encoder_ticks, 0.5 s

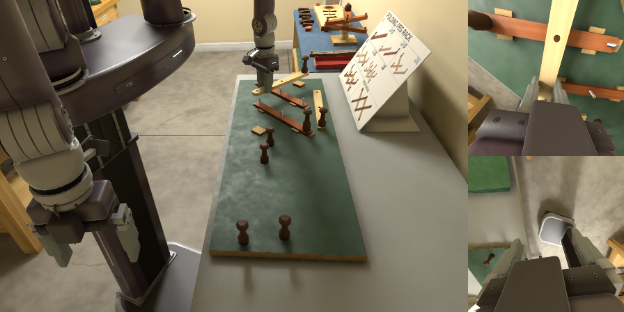R joints 40 26 26 124 0 5 22, 270 -363 228, 0 0 -100, -88 -47 0, 94. L joints 64 55 27 98 -81 0 78, 203 483 85, 0 0 -100, 87 -49 0, 27. Torso joints 939. Base. Camera 608 -536 633, -38 69 -61, 90 43 -7
2501,2340,2338,3459,2049,2100,2297,94,2778,2676,2357,3160,1123,2048,2934,27,939,0,0,2048

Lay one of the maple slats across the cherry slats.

2501,2341,2338,3459,2049,2100,2297,94,2775,2711,2350,3135,1171,2042,2969,1,939,0,0,2048
